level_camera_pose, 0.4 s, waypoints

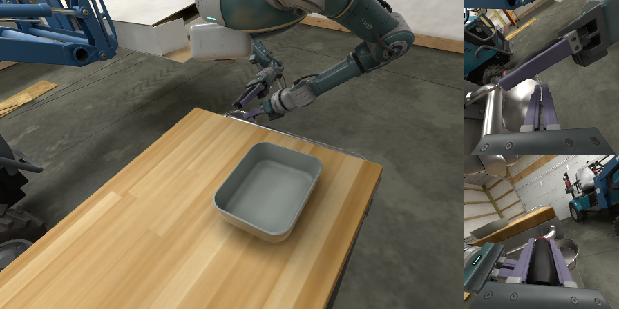R -42 496 741, -57 0 -82, -72 50 49, 30. L -19 552 749, -67 58 47, 72 35 59, 4. Camera 1395, -9 69 72, 99 14 0
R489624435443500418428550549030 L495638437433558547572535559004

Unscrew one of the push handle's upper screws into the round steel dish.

R491624438443500418428549549000 L495638437433557547572536559000
